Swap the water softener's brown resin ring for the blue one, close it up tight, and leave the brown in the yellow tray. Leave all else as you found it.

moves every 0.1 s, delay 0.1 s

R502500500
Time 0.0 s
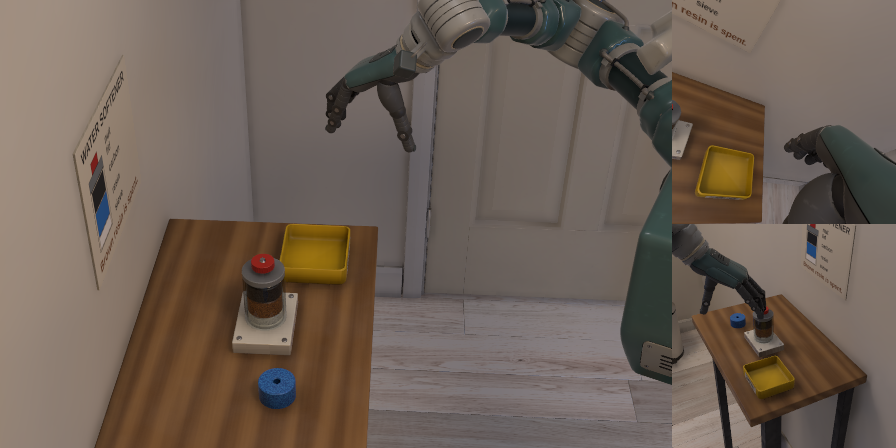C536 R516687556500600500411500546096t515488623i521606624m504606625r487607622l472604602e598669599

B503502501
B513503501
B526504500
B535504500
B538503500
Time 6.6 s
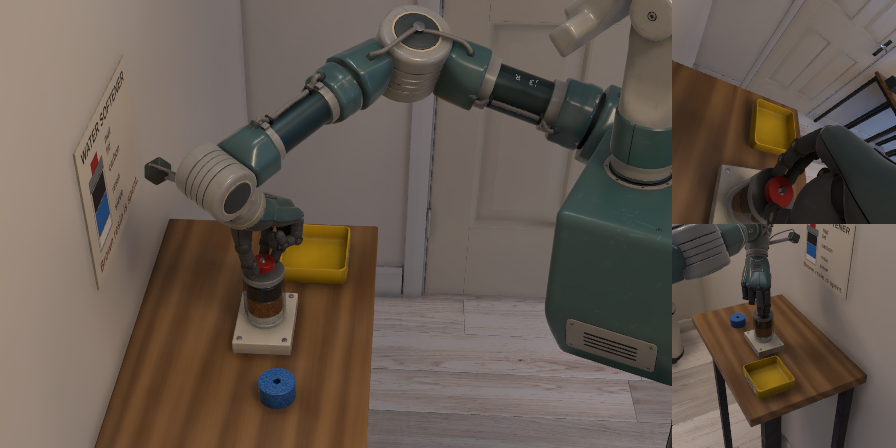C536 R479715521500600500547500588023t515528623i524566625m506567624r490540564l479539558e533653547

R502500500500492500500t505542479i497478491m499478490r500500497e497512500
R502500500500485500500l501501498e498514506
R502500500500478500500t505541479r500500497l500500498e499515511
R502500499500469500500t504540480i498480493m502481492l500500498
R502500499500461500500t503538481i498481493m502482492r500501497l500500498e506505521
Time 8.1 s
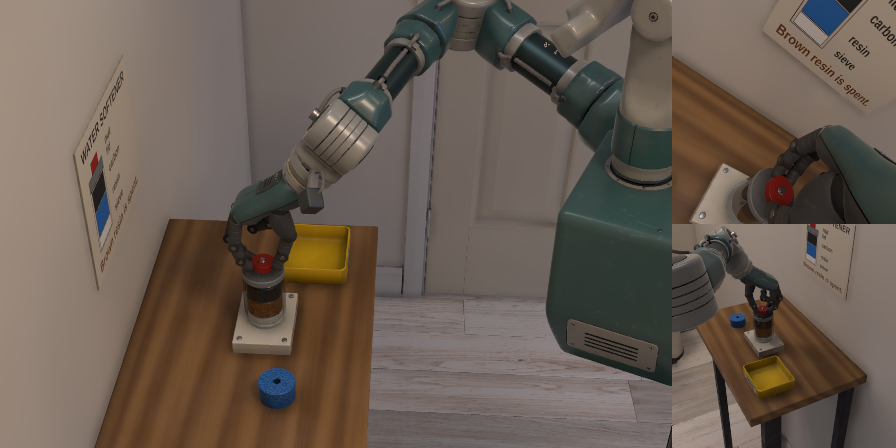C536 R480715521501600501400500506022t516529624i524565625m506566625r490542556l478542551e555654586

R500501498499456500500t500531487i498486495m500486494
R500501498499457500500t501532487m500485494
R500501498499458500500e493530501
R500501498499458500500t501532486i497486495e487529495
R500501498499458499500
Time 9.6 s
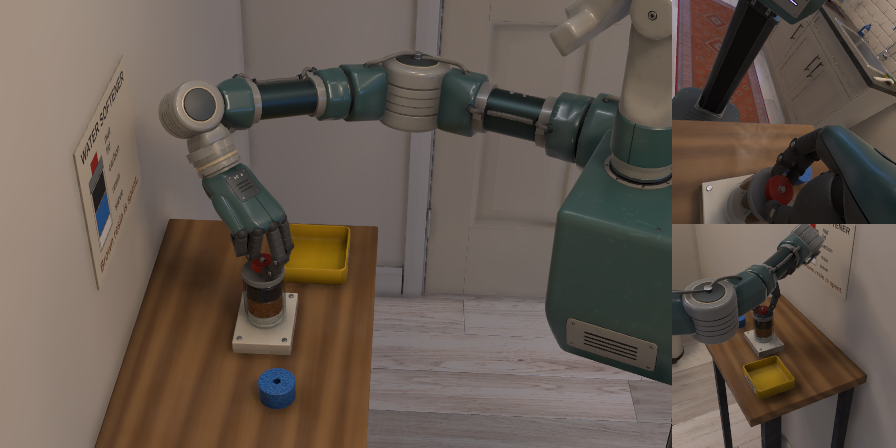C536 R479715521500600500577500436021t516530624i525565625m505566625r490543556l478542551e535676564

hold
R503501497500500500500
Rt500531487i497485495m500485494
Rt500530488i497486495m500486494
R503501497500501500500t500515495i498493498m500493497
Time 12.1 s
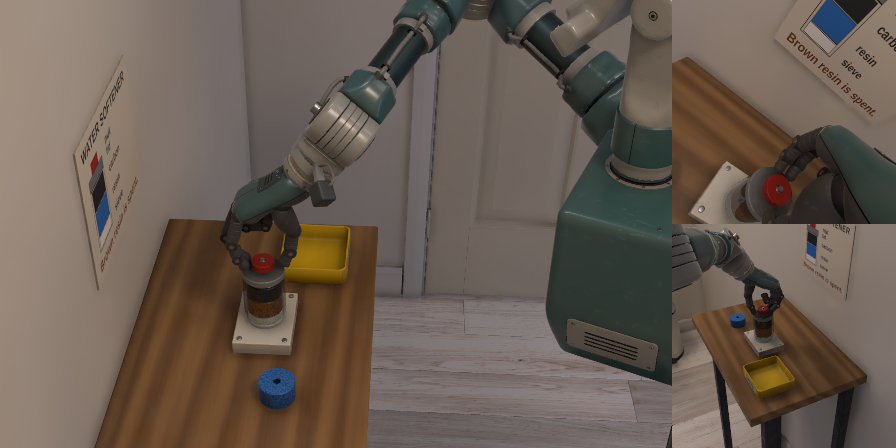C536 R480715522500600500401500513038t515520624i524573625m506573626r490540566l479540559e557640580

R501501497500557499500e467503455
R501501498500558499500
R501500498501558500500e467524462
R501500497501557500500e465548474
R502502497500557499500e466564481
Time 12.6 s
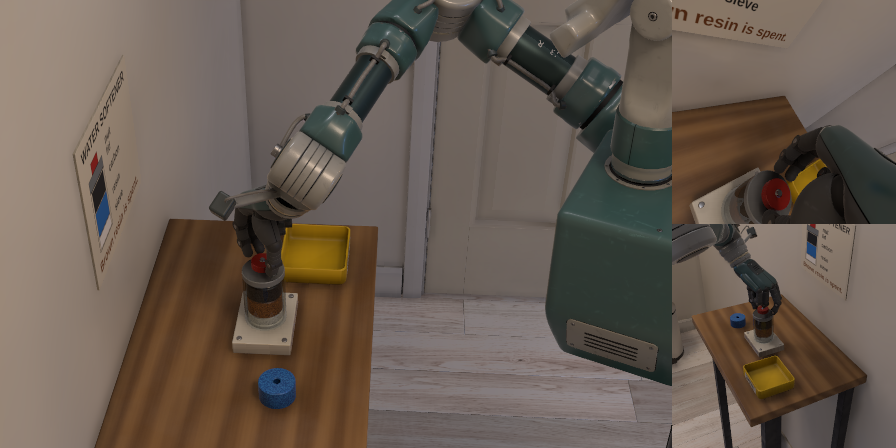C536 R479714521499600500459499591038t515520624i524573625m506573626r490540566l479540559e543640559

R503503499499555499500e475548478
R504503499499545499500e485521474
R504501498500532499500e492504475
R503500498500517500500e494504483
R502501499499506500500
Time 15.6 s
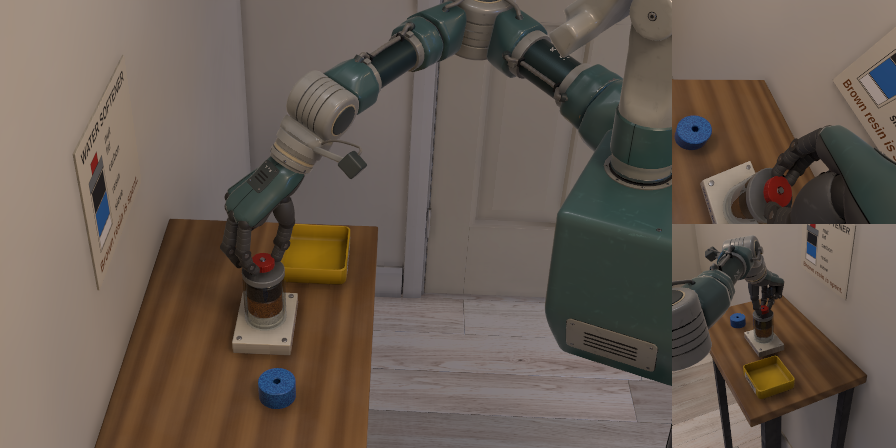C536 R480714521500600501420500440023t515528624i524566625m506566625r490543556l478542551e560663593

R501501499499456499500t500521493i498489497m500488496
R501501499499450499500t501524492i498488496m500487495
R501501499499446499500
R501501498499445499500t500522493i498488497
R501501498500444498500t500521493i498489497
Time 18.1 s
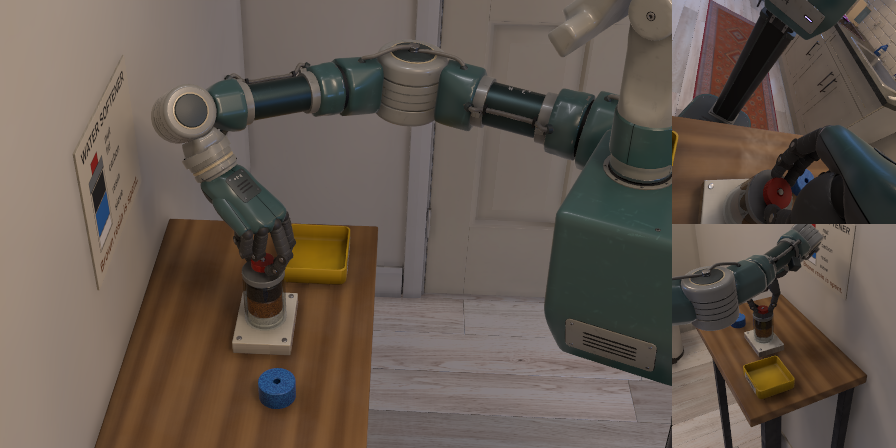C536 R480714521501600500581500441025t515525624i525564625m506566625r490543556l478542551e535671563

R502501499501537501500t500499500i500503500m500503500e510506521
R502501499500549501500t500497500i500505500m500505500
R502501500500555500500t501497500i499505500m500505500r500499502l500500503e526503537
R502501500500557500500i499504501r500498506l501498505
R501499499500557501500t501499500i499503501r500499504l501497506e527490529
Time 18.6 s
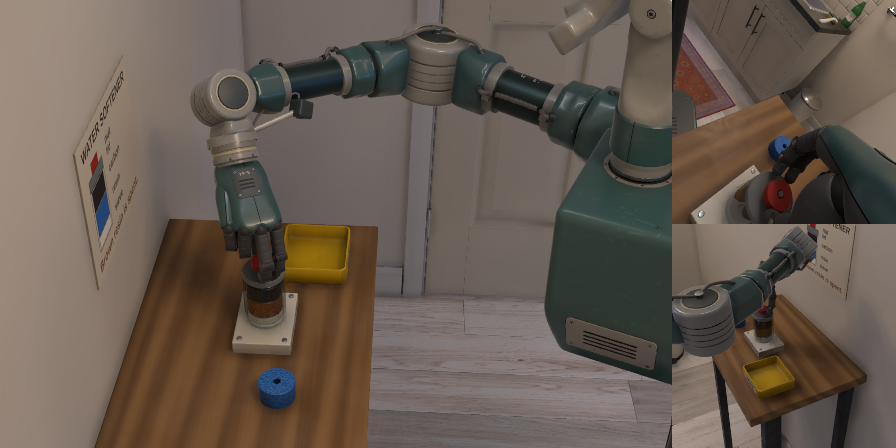C536 R480715521500600501524501403034t514521624i524570625m506571625r490543556l478542551e545672580

R501499498500556501500r501497504l500499503e524479521
R501499498500550501500t500501500r500498504l500500502e519470511
R501500498500544501500l500500502
R501500498500541501500r500500502
R501500498500539500500r500501502e500467486
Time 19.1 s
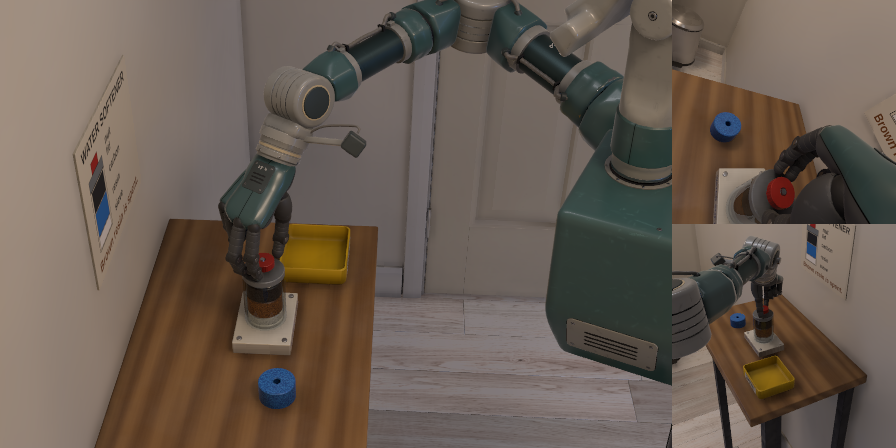C536 R480715521500600500436500423037t515521624i523573626m506572625r490539564l478540557e560656591

R501500497500537500500l501500501
R501501497501537500500
R502501498501540500500e484500486
R501501498500545500500l500499501e477519491
R501502499500549500500
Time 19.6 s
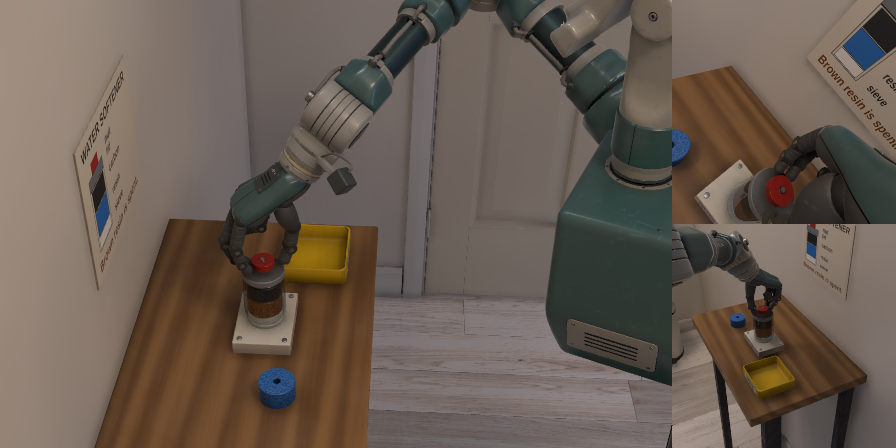C536 R480714521500600501402500482037t515521624i523573626m506572625r490540566l479540559e561639583

R500501498500553500500
R500500496501556500500
R501500497501557499500e467503454
R502501498500557499500
R501501498500557500500e468527465
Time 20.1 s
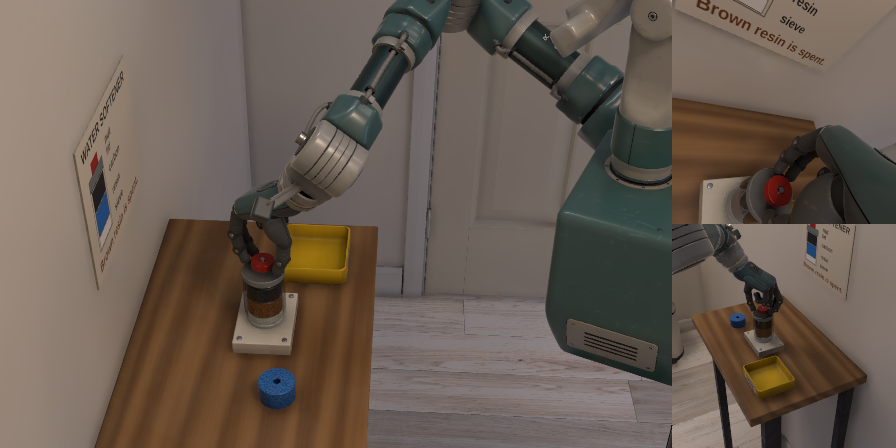C536 R480714521500600500429499570037t515521624i523573626m506572625r490540566l479539560e547639566

R501501497500558500500e466551476
R502502498500558499500e468561479
R504503499500553499500e478539475
R504503499500542499500e487515473
R503500498500529500500e492503476
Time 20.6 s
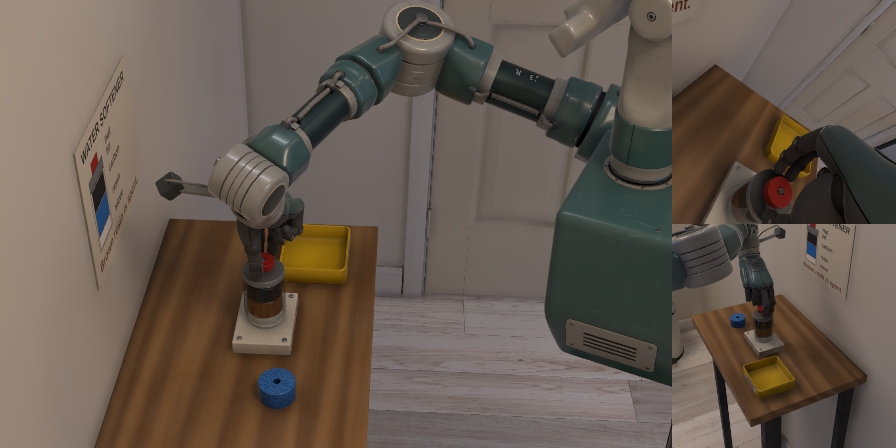C536 R480715521500600501522500597037t515521624i523573626m506572625r490540566l479539560e534654552

R503500498499514500500
R502501499499504500500
hold
hold
hold
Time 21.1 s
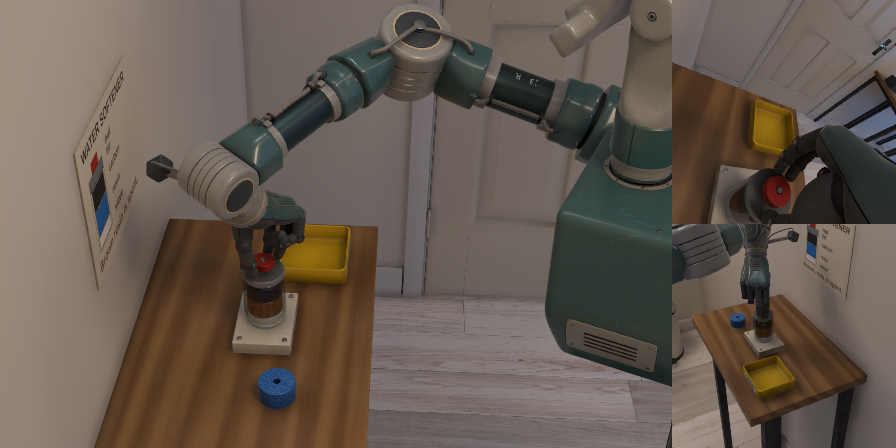C536 R480714521500600500547500588037t515521624i523573626m506572625r490540566l479539560e534653548

hold
R503501499
hold
R503501499
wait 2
Rt500502500i500497500m500499500
R502501499500499500500t500505500i500494500m500496500
R502501499500498500500t500505500i500494500
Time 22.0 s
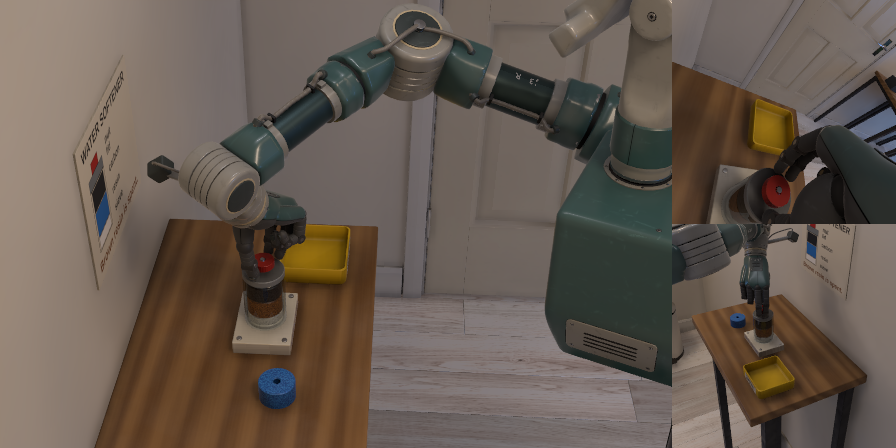C536 R480715521500600500547500588036t515521624i523572626m506572625r490540566l479539560e534653548

R502501499500497500500t500505500i500495500m500496501
R502501499500494500500t500499500m500496501
R502500499500490500500t501516496i499491498m500494498r500500499l500500499e497510500
R502500499500481500500t503532488i498483494m500487494r500500497l501500497e498515508
R502501499500471500500t504536485i498481492m499486492e500514515
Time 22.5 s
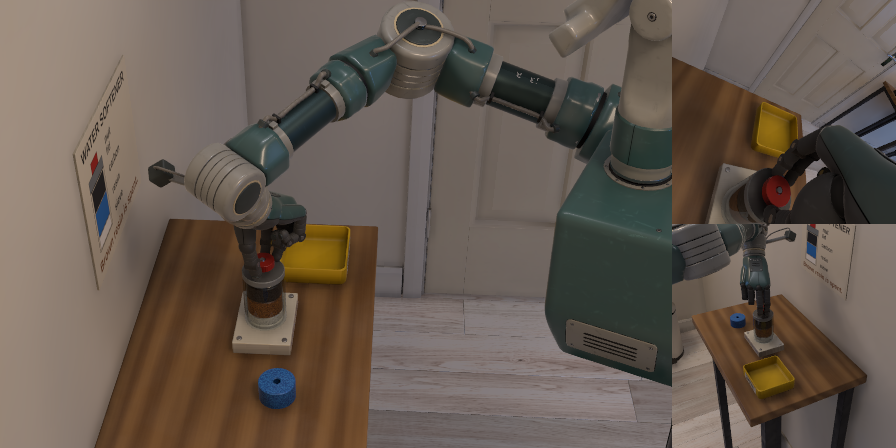C536 R480714521500600500538500592025t515526624i524567626m506566626r490540566l479539560e534653549

R501500499500459500500t503529489i498483494m499489495r500500497l501501497
R501500499500450500500t503523492i498484495m500491497r500500497l501501497e513489525
R502500499499446500500t503517495i498488497m501495498
R502500498499445500500t504514497i498490498m501496499r500500497l500500498
R501500498499445500500t503511497i498491498m500497499l500500498
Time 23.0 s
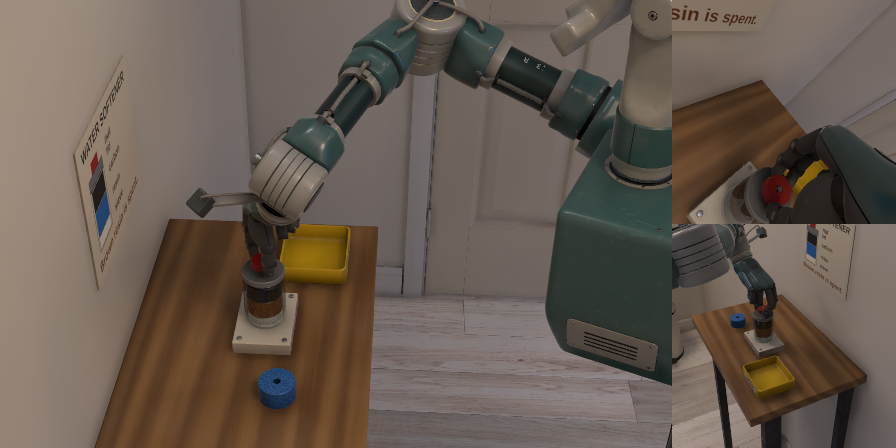C536 R480715521500600500464500593022t514528624i525566626m506565624r490540561l479540555e540650562

R501501497500445500500t502509498i498492498m500498500r500501497l500500498
R502501497500444500500t502507498l500501498
R502501496500445500500t501506499m500498500
R503501496499448500500t502508499i499490498m500497499r499501499l500501499e523521532
R503501496499450499500t502512497i499489497m500495498l500501499
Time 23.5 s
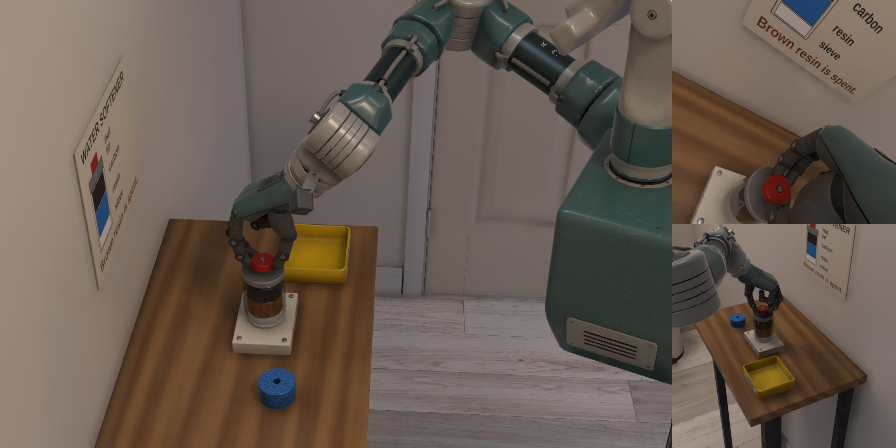C536 R480714522500600501402500519024t515528624i524567626m506566625r490541557l479541552e553653584

R503501496499453499500t503513497i499488497m500494498r500501499
R503501496499457500500t503511497i499489497r500501499
R503501495499459500500t503510497m500495498r500502499
R503502495499458499500t503509498i498490498e491529499
R504502496499457498500m500496499e482530491
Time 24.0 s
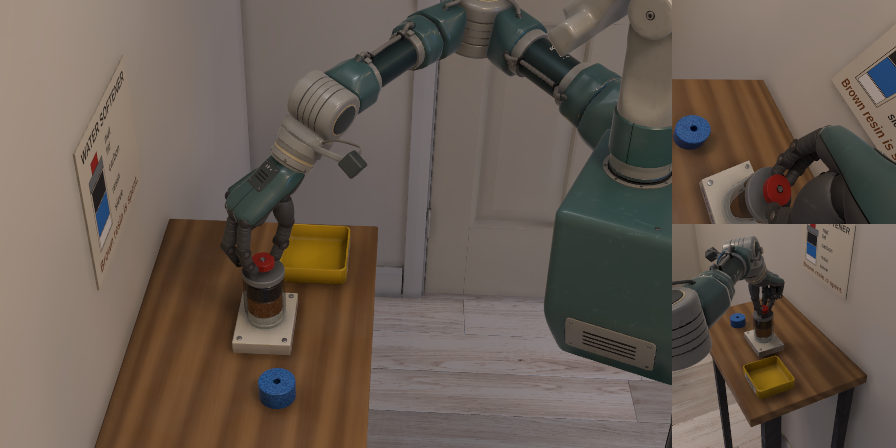C536 R480714522499600501420500441024t514528624i524567626m506566625r490542556l478542551e561662594

R504501496500455498500t504512497i498490497e475534484
R504501496500450498500t504511497i499490497e467533474
R504502496499445498500t504510498i499491498e462526464
R504501497499444498500i499491498e457519454
R505501497500444498500t503511497e456512446
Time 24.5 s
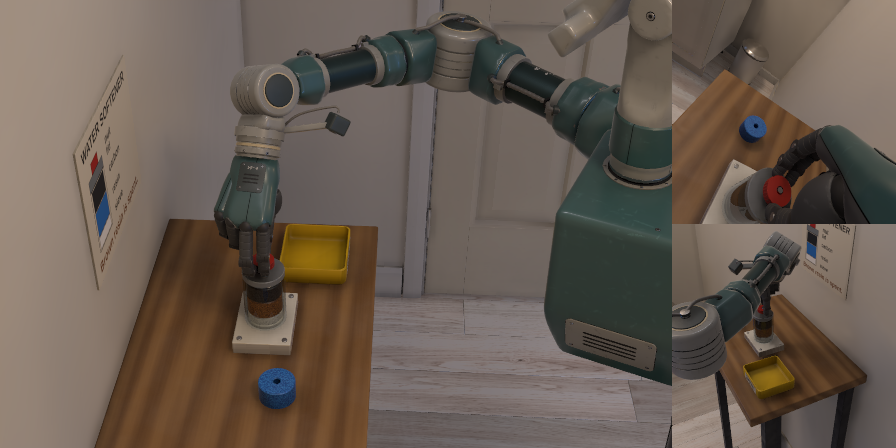C536 R479714521498600501493501400024t515527624i523566626m506566625r490543556l478542551e551674587

R505501497500443498500t502510497m501498499e458504439
R505501497500448498500t502510498i499492498e465499440
R506501498500459498500e471494447
R506501499501473498500t503515496i499491497m500498499e481493459
R505501499501487499500t503516496e487495471
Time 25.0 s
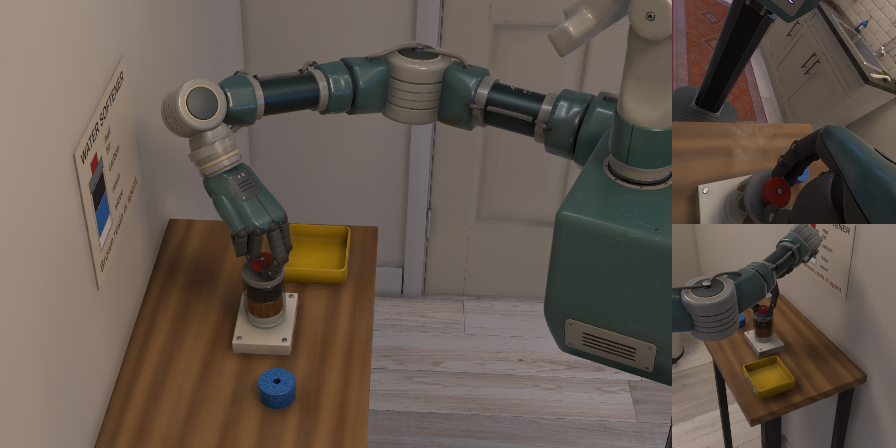C536 R480715521499600500575500434025t515525624i523565626m507565625r490543556l478542551e536673566

Re491503480
Rt503518495i499491497m500497499
Rt503520495i499490497
Rt504520494m500496499
Rt502511498i500494499m500498500
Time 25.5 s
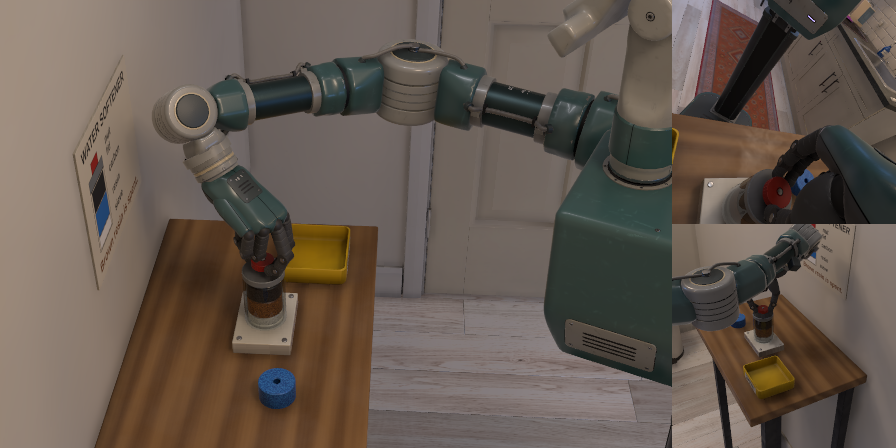C536 R480715521499600500582501443024t515526624i523565625m506565624r490543556l478542551e535671563

R504500499500503499500t500501500i500499500m500499500
R504500499500509499500t500499500i500501500m500501500
R504501499501519499500t500499500i500502500m500502500
R503501499501531500500t501499500i500502500m500503500e507506514
R503501499500544500500t501498500i500503500m500503500
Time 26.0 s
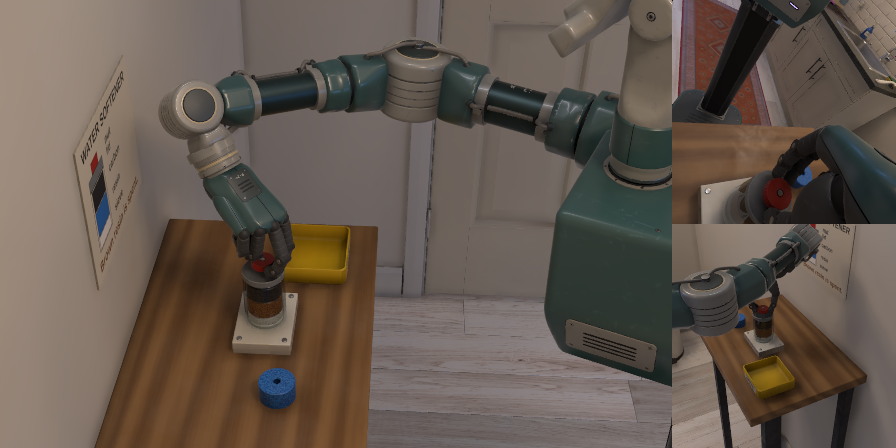C536 R480714521500600501570501428028t513523625i523566626m507566625r490543556l478542551e536672566

R502500499500554500500t501496500i500506500m500505500r500499502l500499502e524502536
R502500499500557500500t501497500r500500504l500499503
R501499498500557501500t501499500m500503501r500499504l501497504
R501499497500556501500r500498506l501499505e525487524
R501500497500553500500m500501500r500498505e521471514
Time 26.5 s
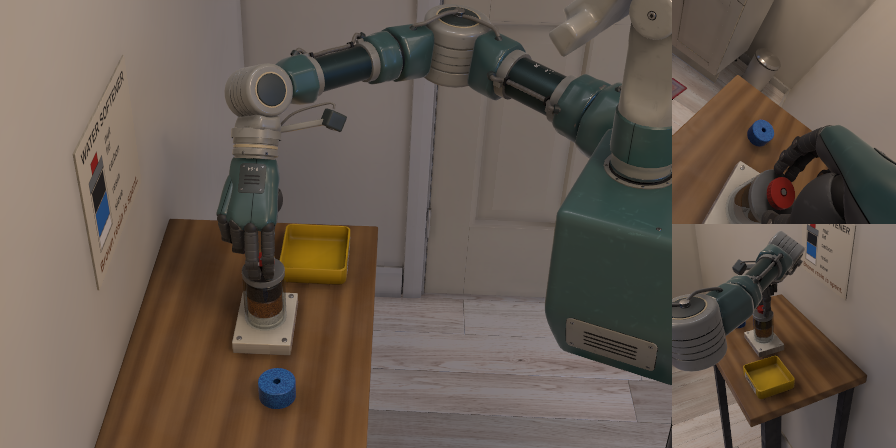C536 R480715521500600501482501402037t515520625i523573626m507572625r490542560l479539555e552670587

R501499497500548500500r500499504l500500503
R501499498500542501500e508466496
R501500498500539501500r500500502l500500502
R502501497500538500500
R502501497500538500500
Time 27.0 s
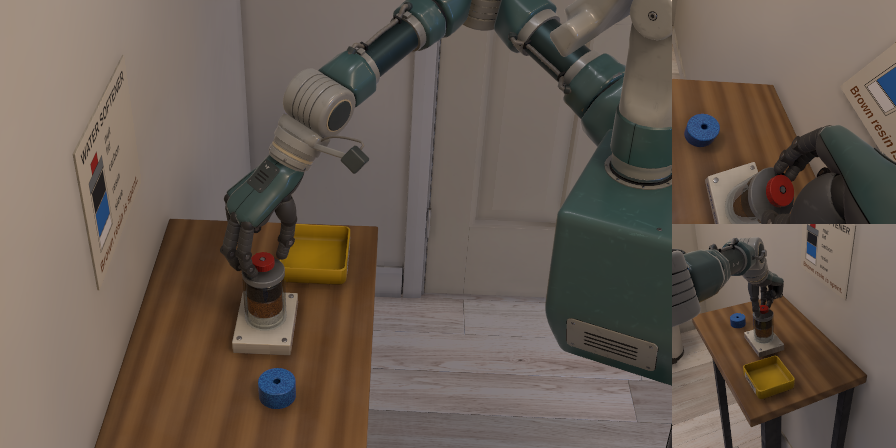C536 R480714521500600501416500445037t515520625i523573626m507572625r490540566l478539559e562648589

R501501498500539500500e487491483
R501501498500543500500e480513490
R501501498500546500500e473517485
R500501498500551500500
R500500497501555500500
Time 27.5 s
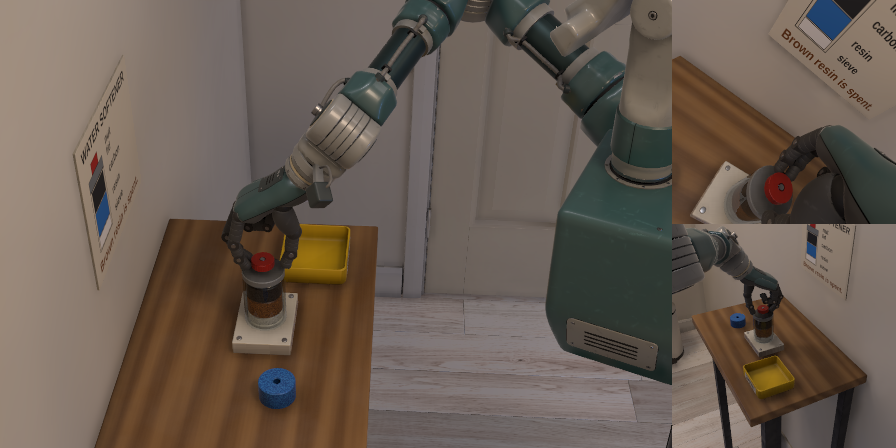C536 R480714521500600500402500518037t515520625i523573626m507572625r490540566l478539560e557641581

R501500497501557500500e467500454
R501500498501557500500
R501501498500557500500
R501501497500558499500e467541471
R502501497500558499500e466562480
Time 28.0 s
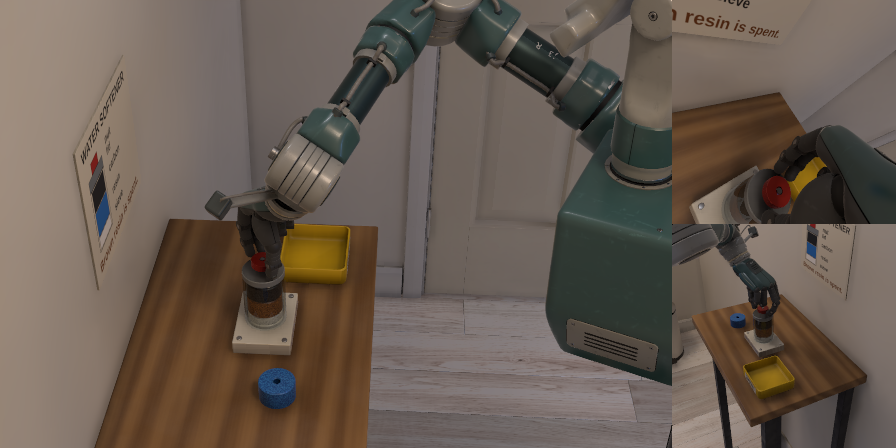C536 R480714521498600501465499594037t515520625i523573626m507572625r490540566l478539560e543639559

R503503499499556499500
R504503500500547499500e484523474
R504502498500535499500e491503473
R503500498500520500500e494502481
hold
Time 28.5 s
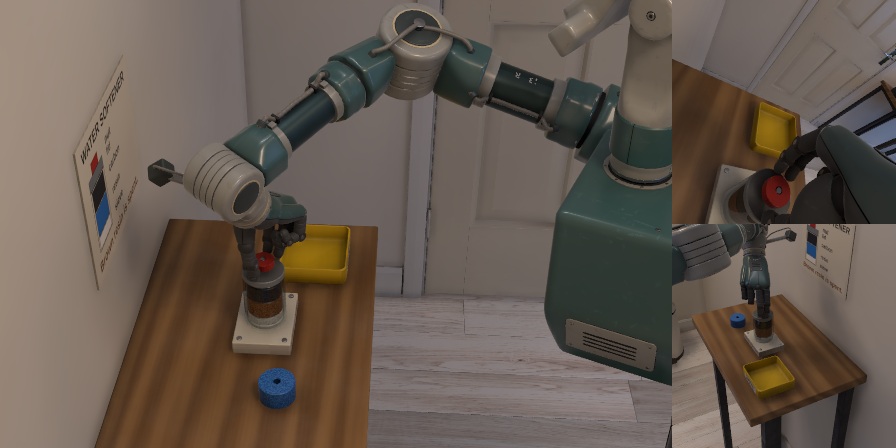C536 R480714521500600501545499589037t515520625i523573626m507572625r490540566l478539560e534653549

hold
hold
Rt500503500i500497500m500498500
R502501498500499500500t500506500i500494500m500495500
R502501498500497500500t500506500i500494500
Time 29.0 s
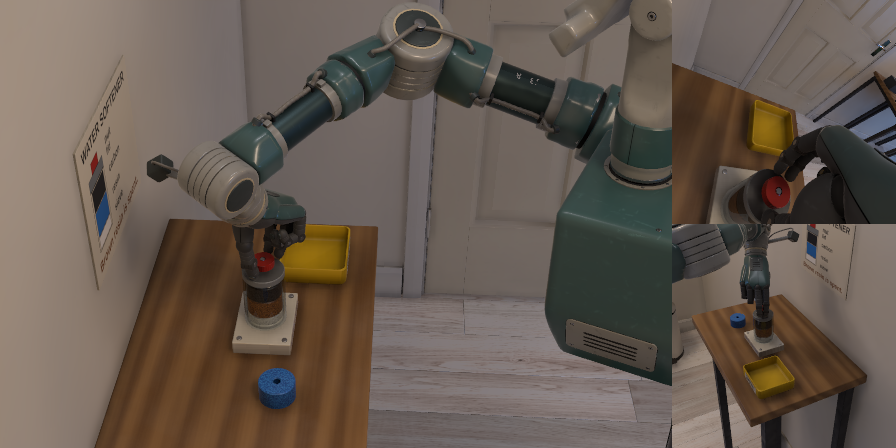C536 R480714521500600501547500588035t515522625i523571626m507571625r490540566l478539560e534652548

R502501499500496500500t500505500i500495500m500495500
R502501499500494500500t500507498i500495499m500497499
R502501499499490500500t502522493i499488496m499491496r500500497l501500498e497510501
R502501499499481500500t503531488i498484494m499488494e498516510
R502500499500471500500t502527490i498485495m499489496r500500497l501500497e500516516
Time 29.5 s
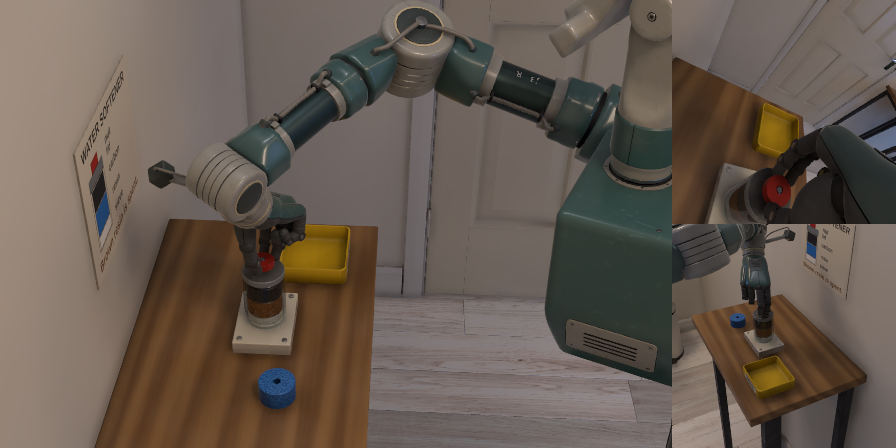C536 R480714521500600500535500594023t516528624i524566625m506565624r490540565l479539559e534652549

R502500499500459500500i498484495m500489496r500500497e506503520
R502500499500450500500r500500497l501500498e513490525
R502500499500446500500t502523492i498486496m500490497r500500497l500500498
R502500499499445500500t502521493i498488496m500492497r500500497l500500498
R502500498499445500500t501519494i498489497m500493497l500500498
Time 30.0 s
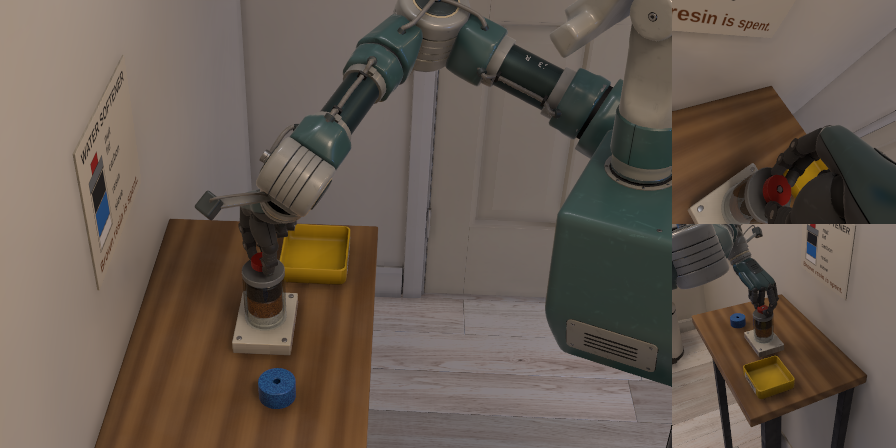C536 R480714521500600501454499589022t515529624i525566625m506565624r490540560l479539555e540650562

R502500498499445500500t501515496i498490498m500494498r500501497l500501498
R502501497500445500500t501513497i498491498m500495499l500501498
R502501497500445500500t501512497l500501498e525519538
R502501497500447500500t501511497i498492497m500495498r499501499
R503501496499450499500t500509498i499492498l500501499
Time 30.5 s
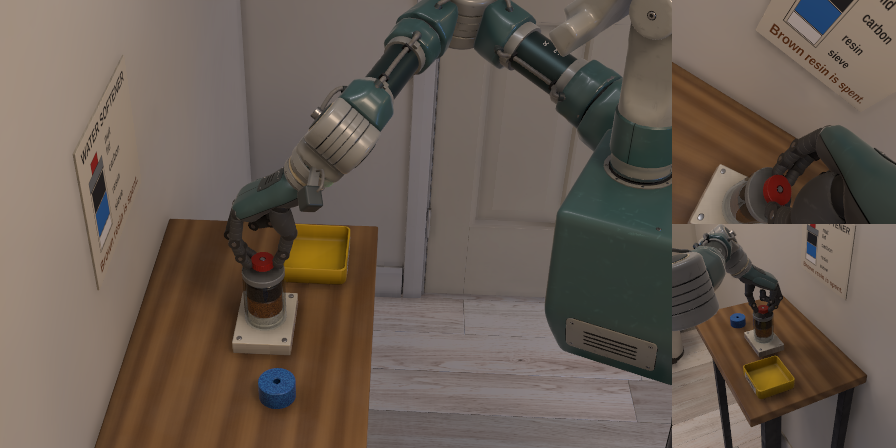C536 R480714521500600501400500509023t515528624i524567626m506566625r490541557l478541552e554653584

R503501496499454499500i499491498r500501499
R503501496499456499500t501513496i499489497m500493497r500502499
R503501497499457499500t503516495i498488497m500492497
R503501497499457499500i498489497e490528498
R503501497499457499500
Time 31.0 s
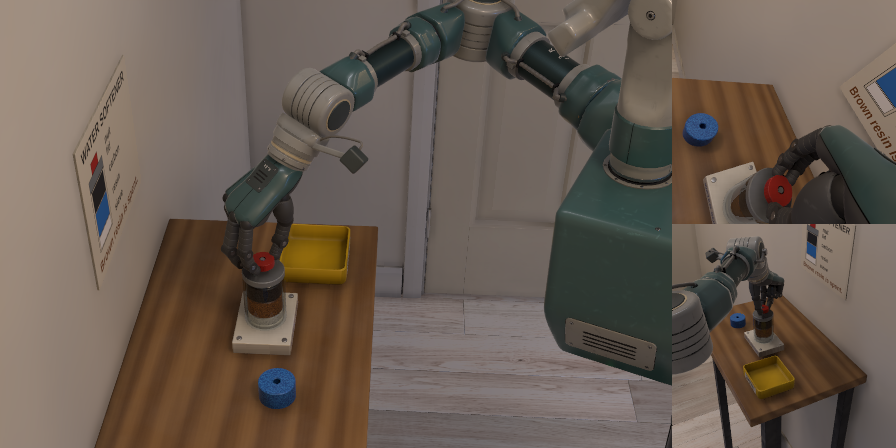C536 R480714522499600501426500433023t514529624i524566626m506566624r490543556l478542551e560663593

R503501496499455499500t503516495
R503501496499450498500
R503501496500445498500
R503501496500443498500
R504501497500444498500t503518495i499489497
